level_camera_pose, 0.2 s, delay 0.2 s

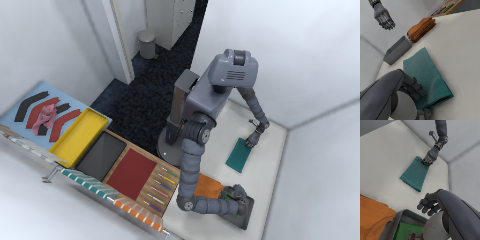R 486 1123 -45, 2 99 -12, 61 8 79, 49, tips 15 15 124, 21 79 125, 4 78 125, -12 79 122, -28 81 109. L 728 1285 339, -9 98 -16, 51 19 84, 27, tips 15 -20 125, 21 -62 126, 4 -62 126, -12 -65 122, -27 -69 109. Base. Camera 2085, 11 92 38, 99 -12 0
R622781239502599488561508579049t500500500i500500500m500500500r500500500l500500500 L682821335491598484551519584027t500500500i500500500m500500500r500500500l500500500 B500500500

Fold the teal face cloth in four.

Rm500501500r500501500 L681822333487597480550524583010t500491500i500508500m500508500r500509500l500508500
